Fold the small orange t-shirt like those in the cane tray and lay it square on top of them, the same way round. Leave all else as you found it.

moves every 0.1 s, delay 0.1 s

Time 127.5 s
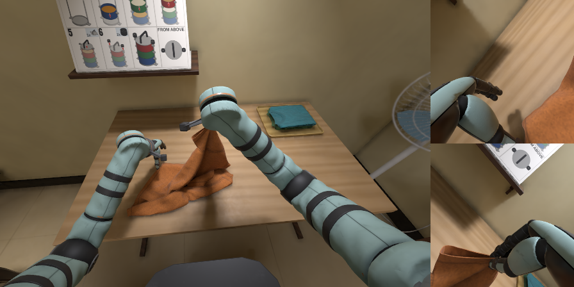C549 R496587349498598521492479597000t514533605i518541605m504540606e554595297 L446632349500600500498500400080t513511603i518411604m504410605e419614262 E495542

L502506502
L503505501501501500500
L503503501501501500500
L502501501500501500500
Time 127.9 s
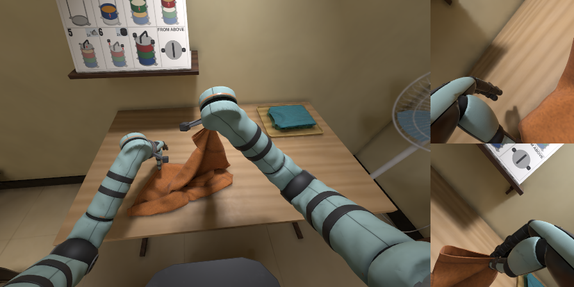C549 R496587349498598521492479597000t514533605i518541605m504540606e554595297 L447635350500600500496500400080t513511603i518411604m504410605e419614262 E495542

L501500500
hold
hold
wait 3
L501501499t500490501i500508501m500505500
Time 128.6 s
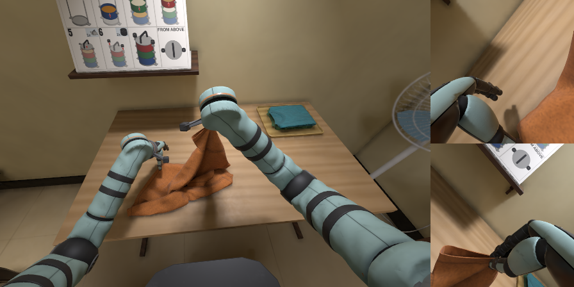C549 R496587349498598521492479597000t514533605i518541605m504540606e554595297 L447636351500600500495500400080t513511603i518411604m504410605e419614262 E495542

L501503499t500484501i500514501m500511500
L500504499t500485501i500514501m500512500
L500505499t500487500i500511500m500512500
L501505499t500487500i500511500m500512500
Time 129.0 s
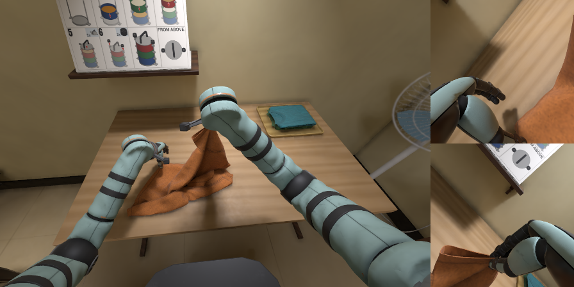C549 R496587349498598521492479597000t514533605i518541605m504540606e554595297 L447638351500600500495500400060t513496604i518425606m504421605e419614261 E495542

L501504499t500493500i500511500m500512500
L500503499t500494500i500504500m500511500
L500503499t500496500i500505500m500505500
L501503499m500504500
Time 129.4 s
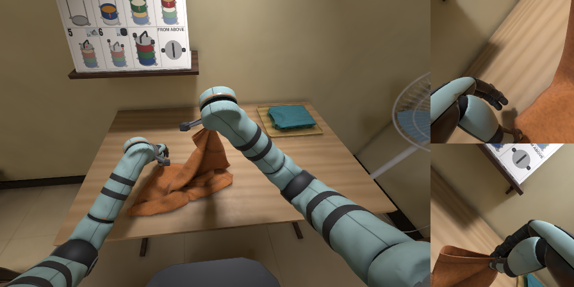C549 R496587349498598521492479597000t514533605i518541605m504540606e554595297 L447641351500600500495500400039t513487604i518435606m504435605e419614261 E495542

L501502499t500498500m500501500
L500501499t500494499i499506499m500503499
L500501499t500499500i499500500m500501500
L501502499i500499500
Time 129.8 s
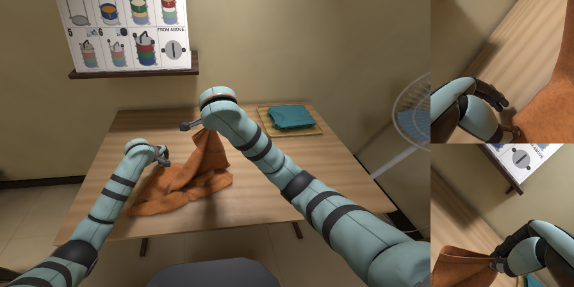C549 R496587349498598521492479597000t514533605i518541605m504540606e554595297 L447642351500600500495500400031t513482604i518440605m504438605e419615260 E495542

L501502499
hold
L500500499t500501500
L500500499
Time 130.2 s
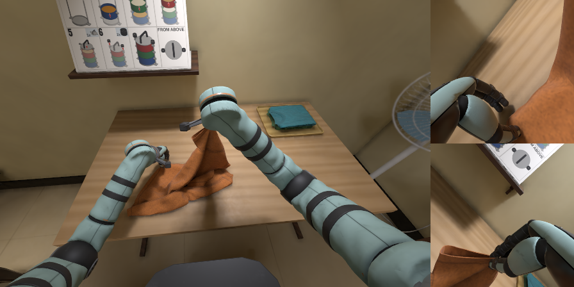C549 R496587349498598521492479597000t514533605i518541605m504540606e554595297 L447643351500600500495500400032t513483604i518438605m504438605e419615260 E495542

L501500499
hold
hold
hold
L500501499
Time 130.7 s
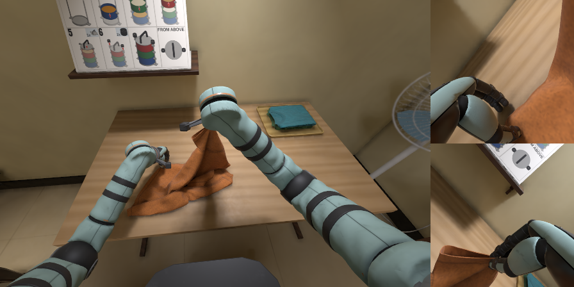C549 R496587349498598521492479597000t514533605i518541605m504540606e554595297 L447644351500600500495500400033t513484604i518438605m504438605e419615260 E495542

L500503499
L500504499
L500503499
L501502499
